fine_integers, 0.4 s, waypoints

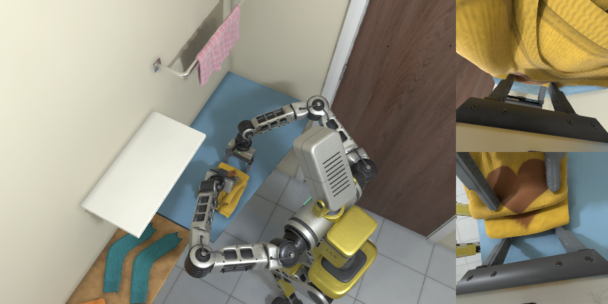R 453 41 20, -10 36 -93, 96 27 0, 90. L 437 108 65, 23 -66 -72, 95 32 1, 70. Base. Camera -108 639 1554, 36 -35 -86, -70 -71 0
45256,4144,2022,-16984,-22487,-3335,9007,43728,10840,6510,14274,19926,-5713,7034,0,0,0

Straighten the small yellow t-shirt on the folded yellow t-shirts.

45153,5091,2137,-16579,-22688,-3262,8997,43562,11119,6396,13824,20220,-5626,7036,4,-1,1
